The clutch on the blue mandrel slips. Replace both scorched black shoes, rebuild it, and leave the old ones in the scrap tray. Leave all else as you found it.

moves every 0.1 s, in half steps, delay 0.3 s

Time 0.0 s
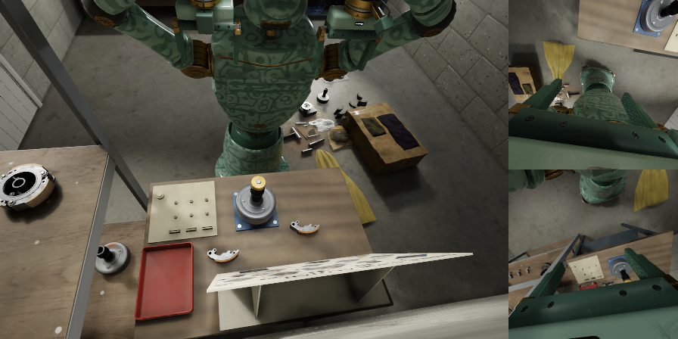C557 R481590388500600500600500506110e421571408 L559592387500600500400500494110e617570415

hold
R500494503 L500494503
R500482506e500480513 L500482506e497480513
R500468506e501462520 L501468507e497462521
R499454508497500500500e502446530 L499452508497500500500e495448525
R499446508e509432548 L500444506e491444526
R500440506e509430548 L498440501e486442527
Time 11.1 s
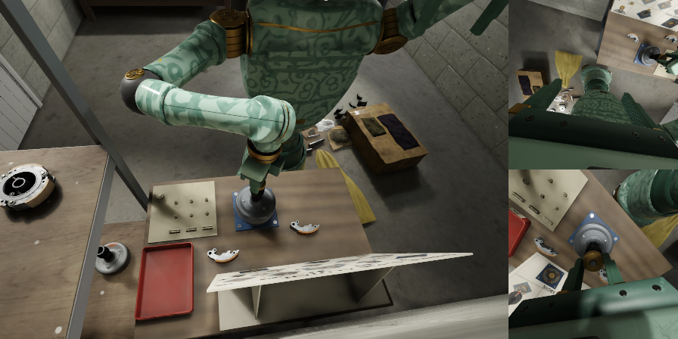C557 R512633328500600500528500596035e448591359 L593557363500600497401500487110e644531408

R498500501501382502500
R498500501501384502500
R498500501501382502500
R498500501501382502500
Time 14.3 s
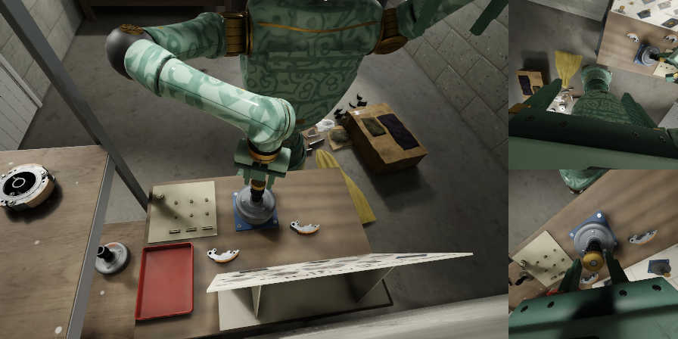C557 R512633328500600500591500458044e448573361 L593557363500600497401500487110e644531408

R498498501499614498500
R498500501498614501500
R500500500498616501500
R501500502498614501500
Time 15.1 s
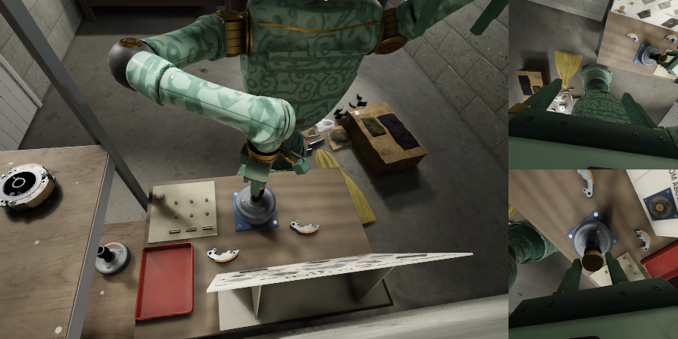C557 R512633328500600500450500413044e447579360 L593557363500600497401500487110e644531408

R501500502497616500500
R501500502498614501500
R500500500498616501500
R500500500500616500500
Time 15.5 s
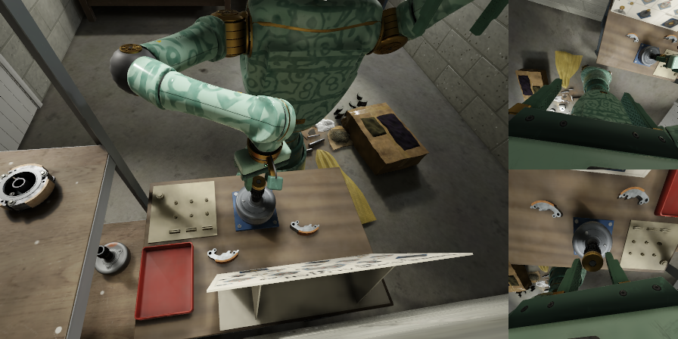C557 R512633328500600500402500478044e447582360 L593557363500600497401500487110e644531408

R500500503499616498500
R500498503498614501500
R500498503498616501500
R500500500498614501500
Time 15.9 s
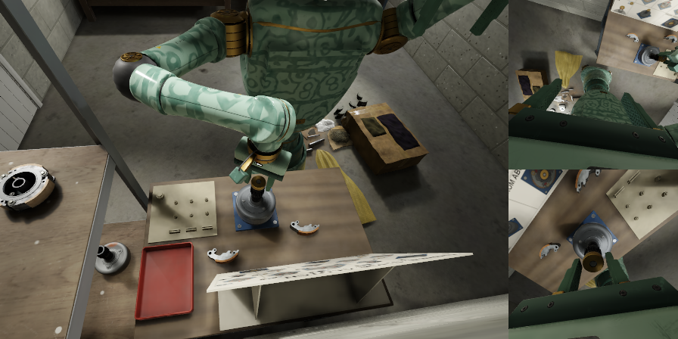C557 R512633328500600500418500557044e447586359 L593557363500600497401500487110e644531408

R500500500498616501500
R500500500500614500500e505514496
R501500502499616498500
R501498502497616500500
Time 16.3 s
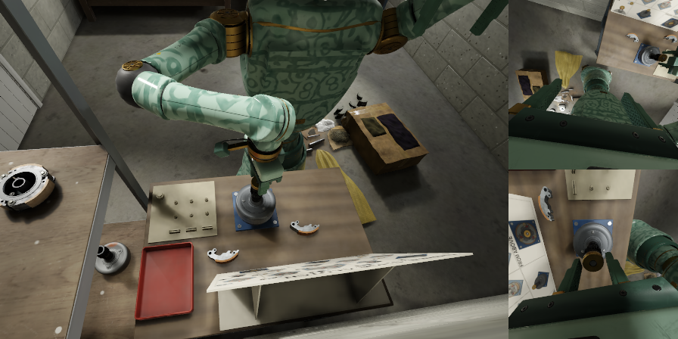C557 R512633328500600500486500599044e448590359 L593557363500600497401500487110e644531408

R500500503498606501500
R500500503500568500500
R500500500500526500500
R500498500500504500500
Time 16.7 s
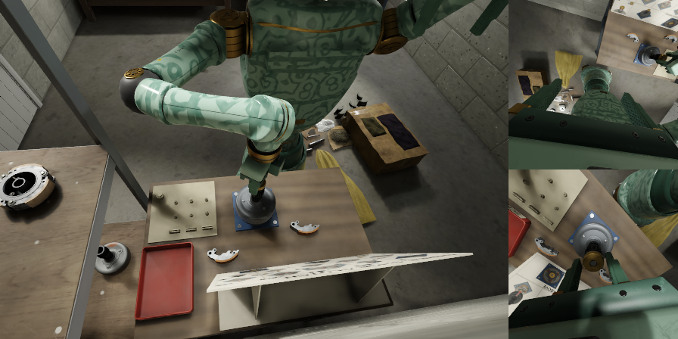C557 R512633328500600500564500577044e448594358 L593557363500600497401500487110e644531408

R500500500500500500460
R498500501500500500460
R498500501500500500464
hold
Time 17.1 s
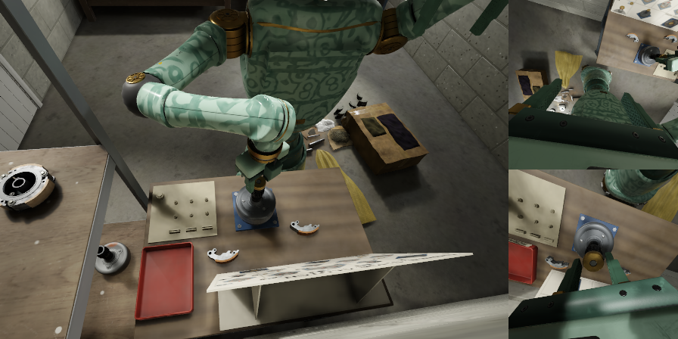C557 R512633328500600500578500562044e448594358 L593557363500600497401500487110e644531408

R498500501500492500500
R498500501500454500500
R498500501502412499500
R498500501503388500500
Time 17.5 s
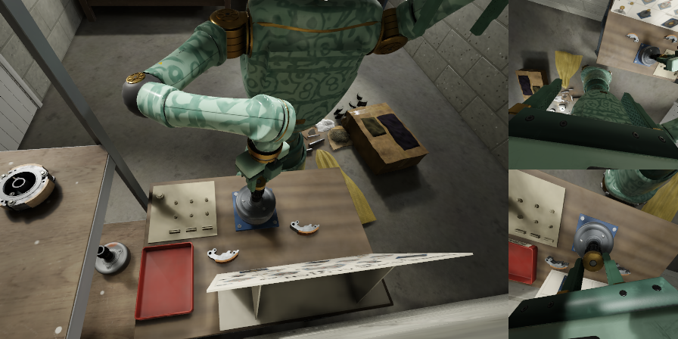C557 R512633328500600500578500562035e448594358 L593557363500600497401500487110e644531408

R498500501503384500500
R498498501503382500500
R498498501503384500500
R498498501503382500500
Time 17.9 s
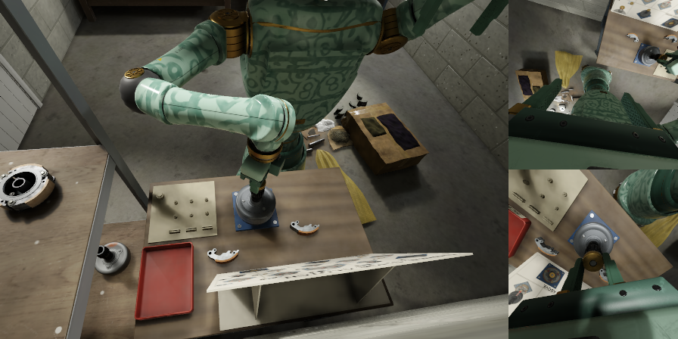C557 R512633328500600500528500596035e448590359 L593557363500600497401500487110e644531408

R498498501503382500500
R498498501503384500500
R498498501501382502500
R498498501501382502500
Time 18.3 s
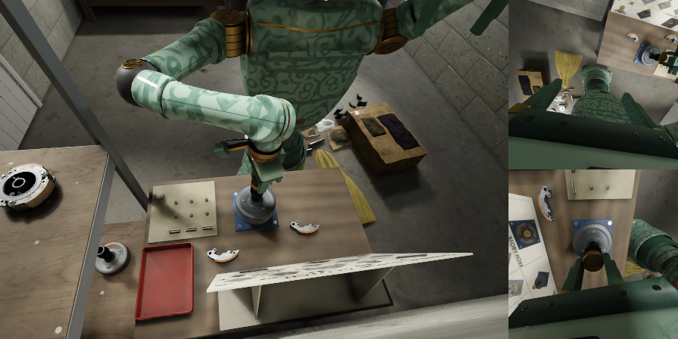C557 R512633328500600500448500586035e447586359 L593557363500600497401500487110e644531408

R497498500501384502500
R497498500501384502500
R498498501501384502500
R500498500501384502500
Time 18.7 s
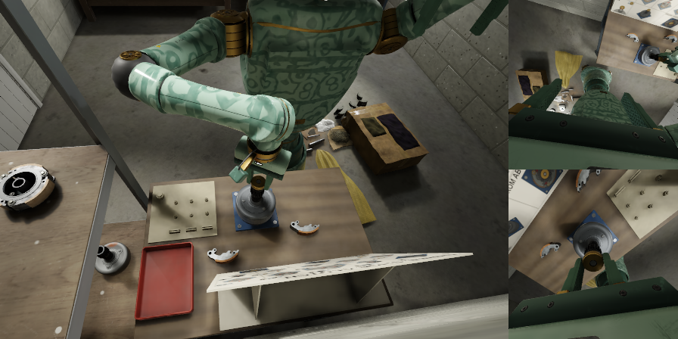C557 R512633328501600500402501519035e447582360 L593557363500600497401500487110e644531408

R500498500501384502500
R498498501501384502500
R498498501501384502500
R498498501503386500500
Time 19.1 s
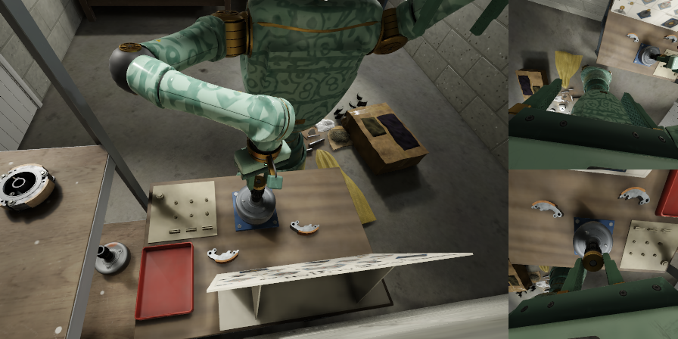C557 R512632328500600500420500440035e447579360 L593557363500600497401500487110e644531408

R498498501503386500500
R498498501502384499500
R498498501503386500500
R498498501503384500500
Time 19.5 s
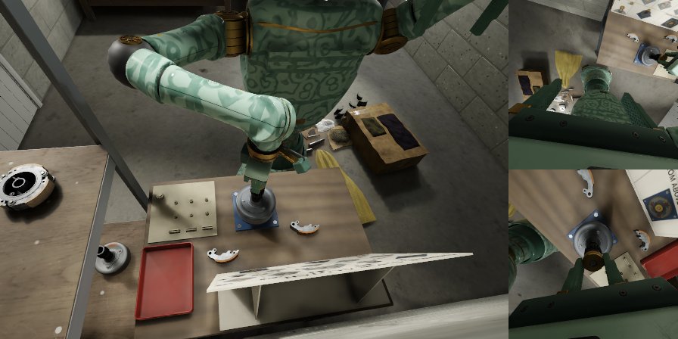C557 R512632328500600500490500401035e448575361 L593557363500600497401500487110e644531408

R498498501503384500500
R498498501503386500500
R498498501501384502500
R498498501501386502500
